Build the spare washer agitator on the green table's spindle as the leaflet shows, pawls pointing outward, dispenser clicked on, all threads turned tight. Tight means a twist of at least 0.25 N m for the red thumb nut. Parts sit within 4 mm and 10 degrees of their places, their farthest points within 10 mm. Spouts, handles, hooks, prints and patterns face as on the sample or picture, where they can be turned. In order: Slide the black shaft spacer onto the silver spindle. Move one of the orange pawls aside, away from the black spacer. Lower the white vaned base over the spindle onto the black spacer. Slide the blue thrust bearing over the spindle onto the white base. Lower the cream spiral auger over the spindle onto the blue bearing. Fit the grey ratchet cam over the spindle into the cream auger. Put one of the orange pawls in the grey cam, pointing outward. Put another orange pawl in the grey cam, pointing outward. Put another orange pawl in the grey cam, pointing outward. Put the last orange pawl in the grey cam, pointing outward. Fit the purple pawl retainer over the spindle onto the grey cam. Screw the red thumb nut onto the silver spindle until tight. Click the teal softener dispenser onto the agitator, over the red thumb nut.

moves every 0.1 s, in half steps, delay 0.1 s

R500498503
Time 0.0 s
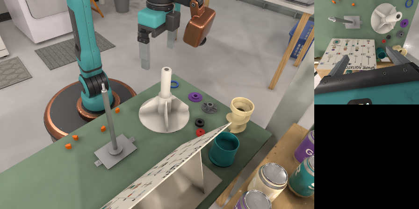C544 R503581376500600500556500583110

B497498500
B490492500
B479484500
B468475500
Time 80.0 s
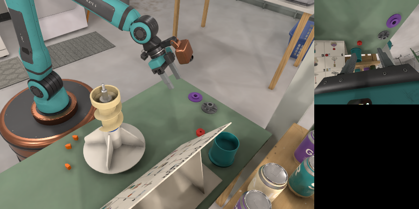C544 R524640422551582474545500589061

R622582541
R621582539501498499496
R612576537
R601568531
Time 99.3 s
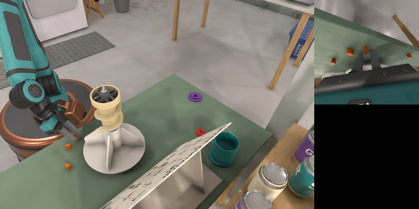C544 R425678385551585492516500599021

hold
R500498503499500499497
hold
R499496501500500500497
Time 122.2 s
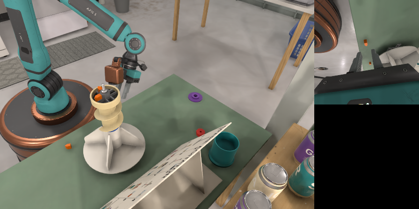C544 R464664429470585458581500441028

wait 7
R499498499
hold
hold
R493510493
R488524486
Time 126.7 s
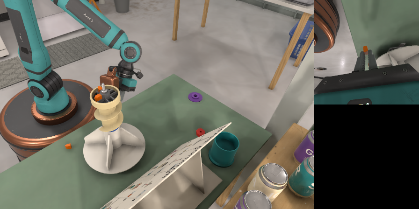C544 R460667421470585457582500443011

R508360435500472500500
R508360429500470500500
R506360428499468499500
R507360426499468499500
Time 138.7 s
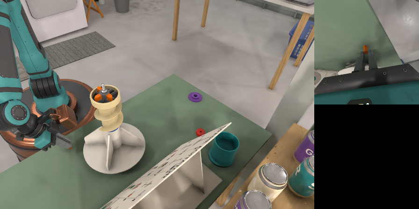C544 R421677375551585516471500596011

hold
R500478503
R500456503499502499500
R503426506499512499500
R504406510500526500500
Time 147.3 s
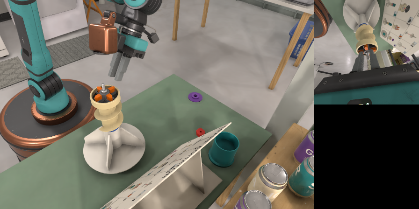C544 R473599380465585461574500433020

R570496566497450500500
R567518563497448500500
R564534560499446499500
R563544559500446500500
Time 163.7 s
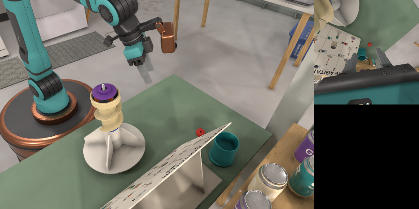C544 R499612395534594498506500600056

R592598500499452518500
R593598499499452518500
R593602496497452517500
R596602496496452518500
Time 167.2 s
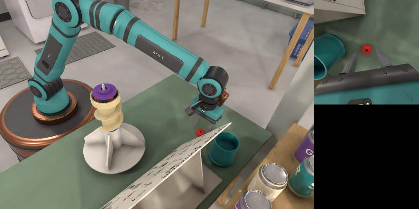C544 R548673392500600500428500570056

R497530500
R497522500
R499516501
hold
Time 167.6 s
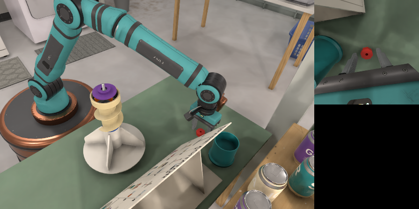C544 R548679392500600500428500570056

hold
hold
R499498499499500499497
hold
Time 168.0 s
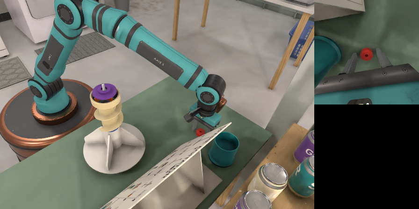C544 R548680392500600500428500570056

R499498499500500500497
R497496500500500500500
R497496500500500500497
hold
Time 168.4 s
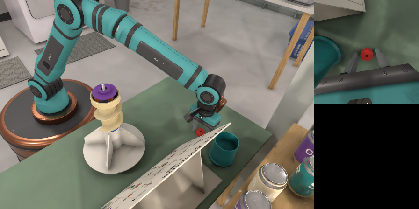C544 R548681392500600500428500570050

R499496501500500500497
hold
R499498501500500500497
hold
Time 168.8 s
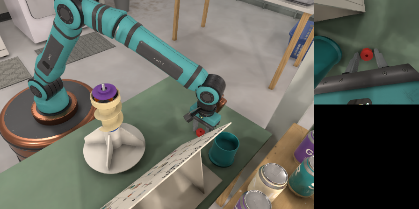C544 R548680392500600500428500570044

R497498500500500500497
hold
R499498499500500500497
hold
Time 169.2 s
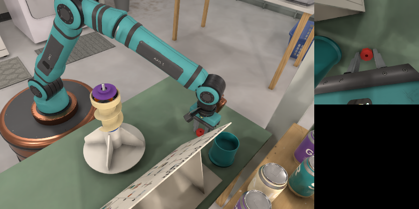C544 R548680392500600500428500570038

R500496500500500500497
hold
R499496501500500500497
hold
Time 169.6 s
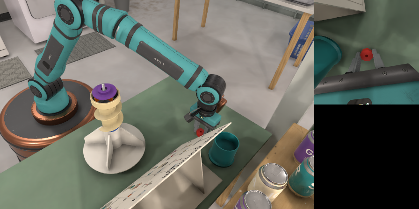C544 R548680392500600500428500570033

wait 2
R497478500
R494454500500498500500
R480420497500492500500
R462392493500484500500
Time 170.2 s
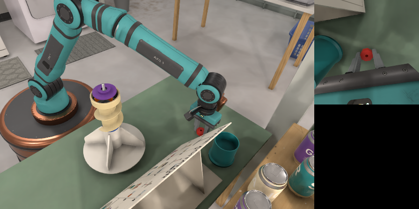C544 R548677392500600500428500569033

R438378487500476500500
R419372483500468500500
R406374481500464500500
R399376480500460500500
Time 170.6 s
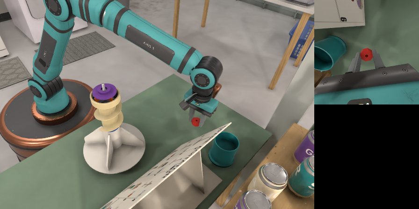C544 R539660390500600500420500560033

R398378479500460500500
R396380480500458500500
R395380479500460500500
R396380480500460500500
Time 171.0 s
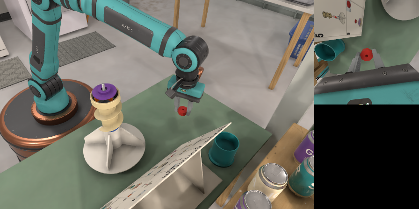C544 R524642387500600500409500541033

R396380480500460500500
R396380480500460500500
R394382480499460501500
R392382479499460501500
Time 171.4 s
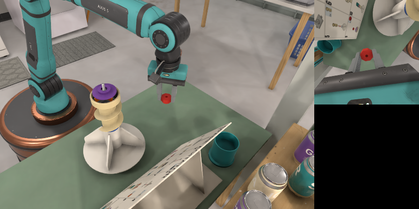C544 R509624383501600500402501521033

R389386479499460501500
R387390479501460501500
R382396478501462501500
R379402478500462500500
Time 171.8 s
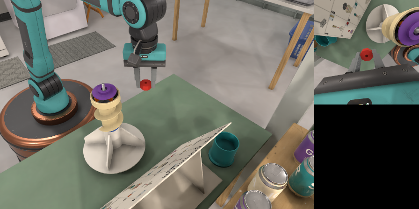C544 R492607380501600500400501499033

R378416476499466501500
R381430479499468501500
R398452482499474501500
R419468486499480501500
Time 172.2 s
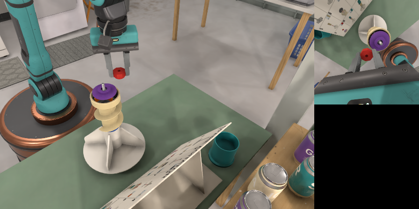C544 R474594376501600500402501481033

R442482491
R460492495500492500500
R477496497
R487498499
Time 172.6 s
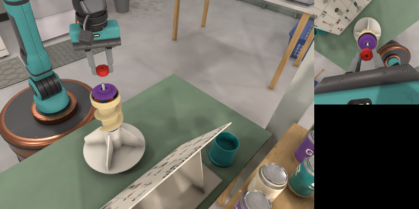C544 R465591374500600500403500474033

R494496500499500501500
hold
hold
hold
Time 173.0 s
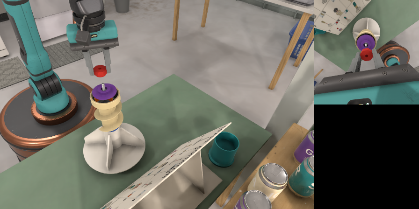C544 R464591373500600500404500473033

hold
hold
R500498503
hold
R500498506
R499498504
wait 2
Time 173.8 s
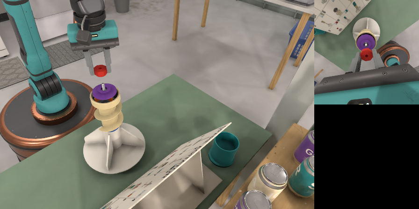C544 R464591374500600500404500473033

hold
R500500500
R501504499
R501508496
R501510496
R500510494
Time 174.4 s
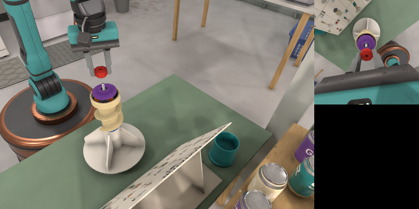C544 R464592373500600500404500473033

R501512496
R501512496
R501512496
R501512496
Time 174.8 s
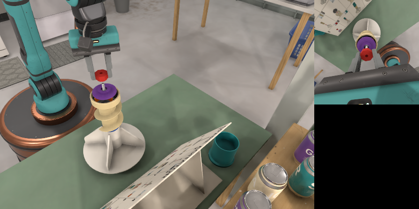C544 R465595372500600500404500473033

R500512497
R500514497
R500514500
R500514500
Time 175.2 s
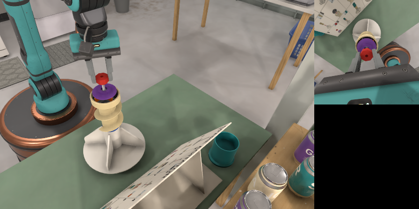C544 R465597371500600500404500473033

R499514501
R499512501
R500514503
R500512503
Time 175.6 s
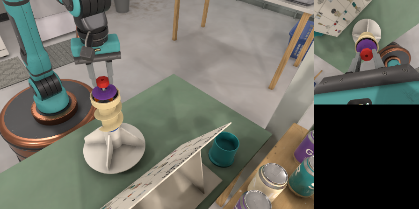C544 R465599371500600500404500473033

R500514503
R500514503
R500512503
R500510503501500499500
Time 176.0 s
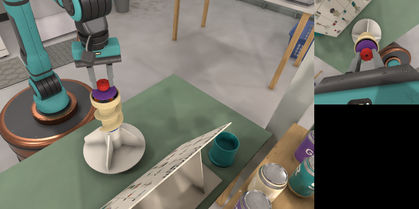C544 R465602371500600499404500473033

R500498503500500500500
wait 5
R500498503501524499500
R500498503501550499500
R500498503501588499500
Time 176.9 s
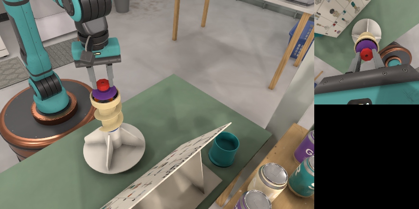C544 R465602371500600500402500478033

R500498503500616500500
R501498504500636500500
R501498504500640500500
R501498504501618499500
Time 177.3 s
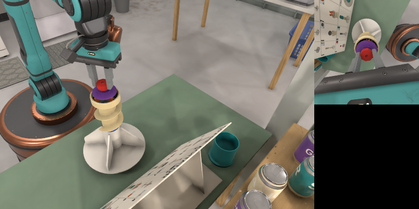C544 R464602371500600500406500535033

R501498504500592497500
R503498503499568499500
R503498503500556500500
R503498503500552500500
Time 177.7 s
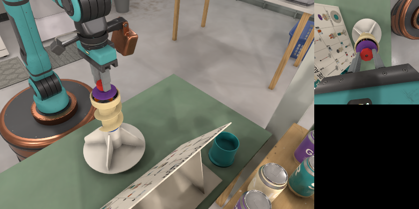C544 R464602371500600500435500576033

R503498503500554497500
R503498503499578499500
R503498503499602499500
R503498503500602500500
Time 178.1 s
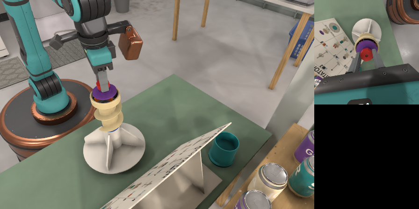C544 R464602371500600500463500593033

R503498503499586499500
R503498503499566499500
R504498501499554499500
R504498501499550499500
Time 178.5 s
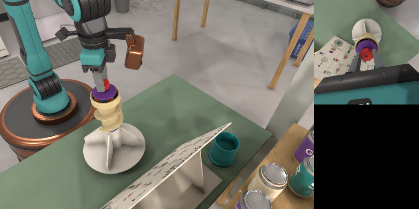C544 R464602371500600500508500600033

R504498501499554499500
R503498500499578499500
R503498500499606499500
R503498500499630499500
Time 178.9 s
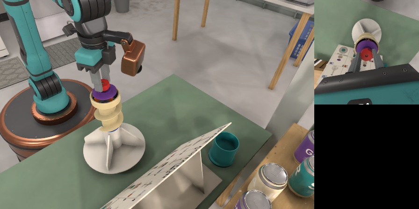C544 R464602371500600500539500592033

R503498500499638499500
R503498500499618499500
R503498500500592500500
R503498500500568500500
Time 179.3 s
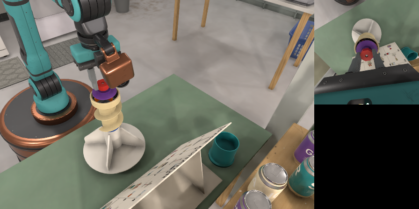C544 R464602372500600500588500548033

R503498500500556500500
R503498500499552499500
R501498499499554499500
R501498499500578500500
